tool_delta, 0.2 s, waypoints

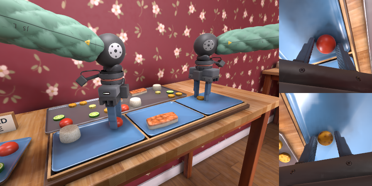R 256 218 598, 0 100 0, 50 0 -86, 40. L -83 217 410, 0 100 0, 11 0 99, 49. Camera 1115, -1 31 95, 100 5 0

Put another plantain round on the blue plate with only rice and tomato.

R500499477500500500522 L501501476500500500495
